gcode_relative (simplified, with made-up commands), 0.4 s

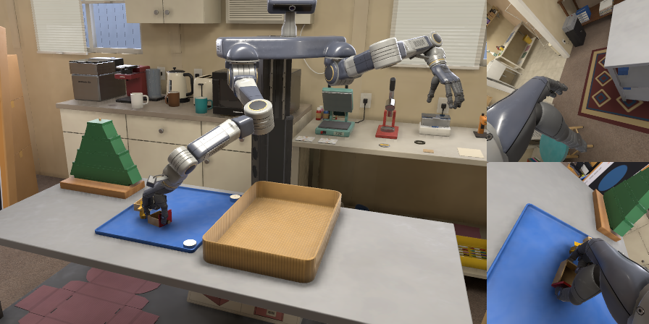R 367 -598 28, 0 0 -100, -81 -59 0, 32, tips 15 14 124, 15 78 125, 7 44 70, -10 40 62, -21 39 57. L 366 472 336, 0 0 -100, -100 0 0, 96, tips 15 12 123, 21 -106 124, 4 -106 125, -13 -107 122, -28 -104 102. Base. Camera 1631 -737 629, -90 31 -32, 32 95 0

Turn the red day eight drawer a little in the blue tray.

T1 G91 G1 X-0.4 Y0.8 Z6.5 A0.0 B-0.1 C1.7 S17.5
T1 M100 (thumb) 0.1 1.2 -0.1
T1 M100 (index) 0.2 -0.9 -0.1
T1 M100 (middle) 0.0 0.1 -2.8
T1 M100 (ring) 0.1 0.0 -2.5
T1 M100 (little) 0.5 1.1 -2.7
